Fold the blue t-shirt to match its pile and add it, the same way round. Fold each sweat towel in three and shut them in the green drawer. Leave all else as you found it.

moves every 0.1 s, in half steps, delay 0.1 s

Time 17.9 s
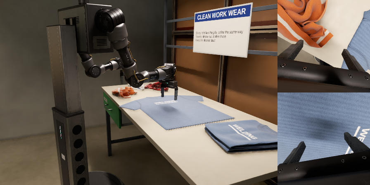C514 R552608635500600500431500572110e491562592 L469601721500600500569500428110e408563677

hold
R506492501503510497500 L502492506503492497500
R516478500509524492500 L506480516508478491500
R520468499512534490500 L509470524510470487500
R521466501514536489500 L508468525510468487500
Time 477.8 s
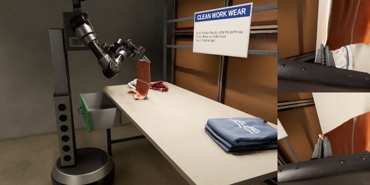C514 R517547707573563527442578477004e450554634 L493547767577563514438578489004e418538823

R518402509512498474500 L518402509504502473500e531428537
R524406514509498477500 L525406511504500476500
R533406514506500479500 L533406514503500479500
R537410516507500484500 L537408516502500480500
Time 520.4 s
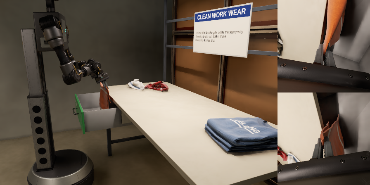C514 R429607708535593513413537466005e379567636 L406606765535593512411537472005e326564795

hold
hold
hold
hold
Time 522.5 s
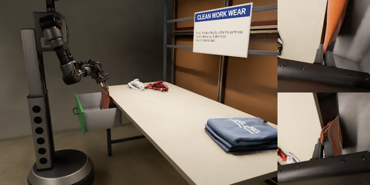C514 R429607708534593513413537466005e378567637 L407607765535593512412537471005e326565795

R481522490498500507500 L479522494497496505500
R481522490498500507500 L481522495498496504500
R473522489498500507500 L474522490497496505500
R466520487496500508500 L466520487498498507500
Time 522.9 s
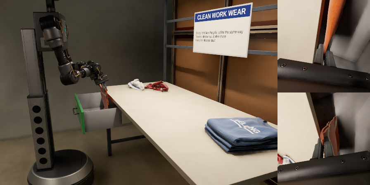C514 R426611706530594512412533466005e373568637 L403611764531594511411533468005e321567789

R463518484496500508500 L462518485496498508500
R460520483496500508500 L460520486496498508500
R459520485496500508500 L460520483496498508500e486500501
R462518485498500507500 L462518485498498507500e491498508
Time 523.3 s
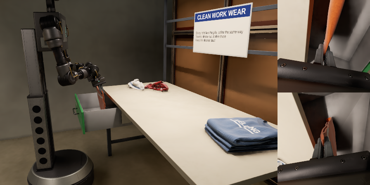C514 R418616703525596510410527465005e370569634 L396616761527596509410528466005e317567788

R462518485496500508500 L462518485498498507500e486498501
R462520485496500508500 L462518485496498508500e479498494
R462520485496500508500 L462520485496498508500
R462520485498500507500 L460520486496498508500
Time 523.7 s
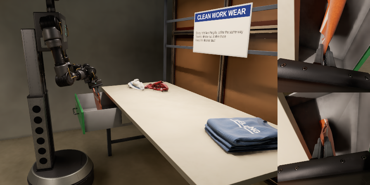C514 R411620700521597508409522465005e367570631 L388619758522597508409523465005e314567788

R460520483496500508500 L458520483499498508500
R458520483496500508500 L458522483499500508500
R455522483496500508500 L459522485496500508500
R458522483496500508500 L456522482495500509500
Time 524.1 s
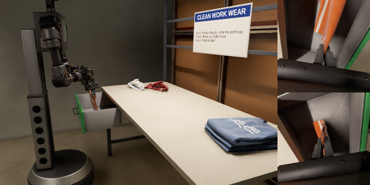C514 R402624697516599506408517464005e362571628 L379624755517598507409518464005e309567787

R456522482496500508500 L455522483496500508500
R456522482496500508500 L455522483498500507500
R455522483498500510500 L455522483498500507500
R460524486498500510500 L462524485496500508500
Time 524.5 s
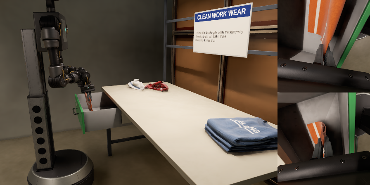C514 R393629693511599504407511464005e356571625 L370629751511599504408512463005e299567778

R475534492496500508500e454502523 L477534491496500508500
R491544495495500507500e449502542 L492544496498500507500
R499550498497500505500e449498548 L499550498498500507500
R500548500497500505500 L498550501498500507500
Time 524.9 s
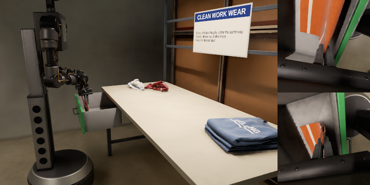C514 R387636691505600502407505464005e346571629 L365635749506600502407506463005e292566763

R500530500498500504500 L498532501
R500510500
hold
hold
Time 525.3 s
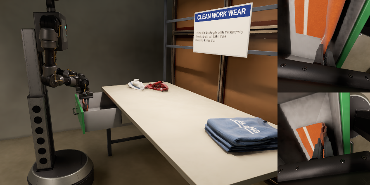C514 R387642691502600501407502464005e340571635 L365642749503600501407503463005e292566752

hold
hold
hold
L500500500
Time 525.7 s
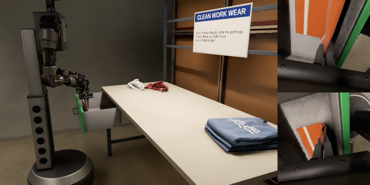C514 R387642691502600501407503464005e340571635 L365642749503600501407503463005e292566752

R500500500
hold
hold
hold
hold
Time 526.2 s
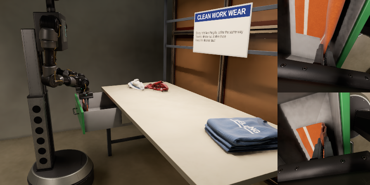C514 R387642691502600501407503464005e340571635 L365642749503600501407503463005e292566752

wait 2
R500504500 L500504500
R500514500e498516501 L500514500e503516495
R500528500e500532500 L500528500e503532497
R499538498e503542497 L500538500e501542504
R500532500e503536497 L500532500e502536506
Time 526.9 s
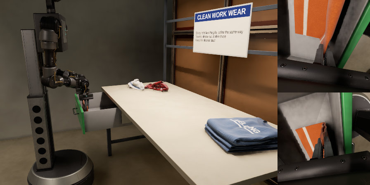C514 R387645691502600501407503464005e340574636 L365645749503600501407503463005e292569751

R500518500e502520499 L498518501e501520502
hold
hold
hold
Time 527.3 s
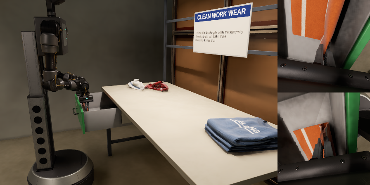C514 R387650691502600501407503464005e340579635 L365650749503600501407503463005e292574751

R500500500 L500500500
hold
hold
Re507502484
Re514502470
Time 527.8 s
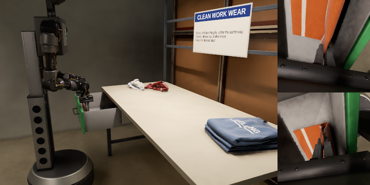C514 R387650691502600501407503464005e340579635 L365650749503600501407503463005e292573751

Re514502467
Re511500473
Re511500478
Re510500481
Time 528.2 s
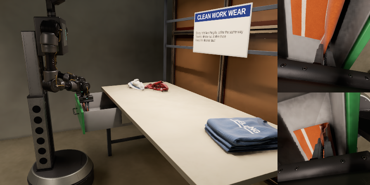C514 R388650691503600501407503464005e344579629 L365650749503600501407503463005e292574751

Re513500484
Re514500486
Re514500491
Re515500496
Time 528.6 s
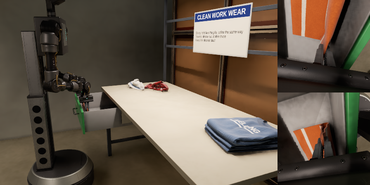C514 R387650691503600501407503464005e348579625 L365650749503600501407503463005e292574751

R498500501e517498496
Re522498498
R501500502500500503500e523500502 L501500502500500503500
R511502504499500506500 L511502504498500504500
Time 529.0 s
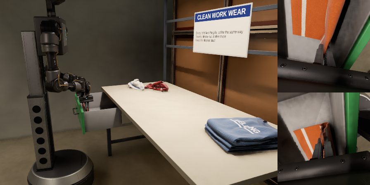C514 R387650691503600501407503464005e352578623 L365650749503600501407503463005e292573751

R523506509 L522506508498500504500
R526508512498500507500 L527508511498500507500
R529506513497500505500 L527506511498500507500
R527506511497500505500 L527506511498500507500
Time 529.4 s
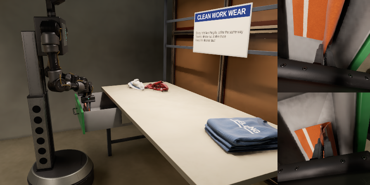C514 R391651693500600501407500464005e355579628 L368651751500600500407500463005e297575751

R529506510498500504500 L527508511
R529512510498500504500 L527512511498500504500
R530518511498500504500 L530518511498500504500
R533522512498500504500 L531522513498500504500
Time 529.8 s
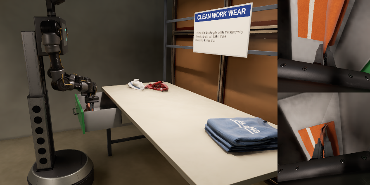C514 R397653695497600499407497464005e359579635 L374653753497600499407497463005e304577751

R531522513498500504500 L531522513498500504500
R531522513498500504500 L531520513498500504500
R530520511498500504500 L530520511498500504500
R526522510 L526524510
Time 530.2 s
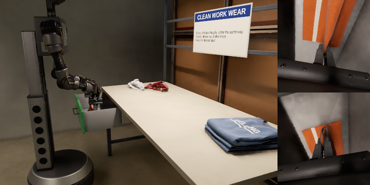C514 R403657697494600498407494464005e366577640 L380657755495600498407494463005e313578748

R522524508500500503500 L523526509500500503500
R521526506500500503500 L520526509500500503500
R520526509498500504500 L520526509498500504500
R520526509 L519526507
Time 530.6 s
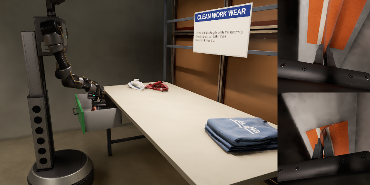C514 R408662699492600497407492464005e374575645 L385662757492600497407492463005e321578747

R519526507 L520526509500500503500
R518526506498500504500 L518526509500500503500
R516526507 L517526504498500504500
R516528507498500504500 L514528504498500504500
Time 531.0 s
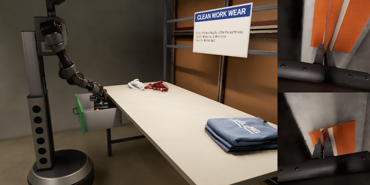C514 R413668701490599496407489464005e381572652 L390668759490599496407489464005e329578747

R512526505498500504500e545464551 L512526505498500504500
R508514504e535474536 L508516504
R503504500e514488514 L504504502
hold
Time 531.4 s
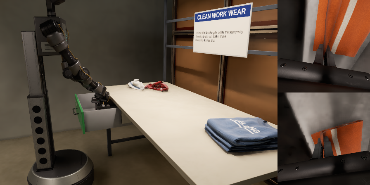C514 R416673702488599495408487464005e389566661 L393674760488599495408487464005e336577748

hold
hold
hold
R496500498 L497500500
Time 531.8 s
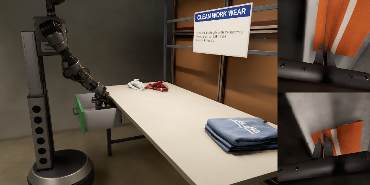C514 R416673702488599495408487464005e389565662 L393673760488599495408487464005e336577748

R493500495500500500540 L493500498501500502540
R493500495500500500540 L493500498501500502540
R496498498500500500540 L496500498500500500540
R500498500500500500540 L500500500500500500540
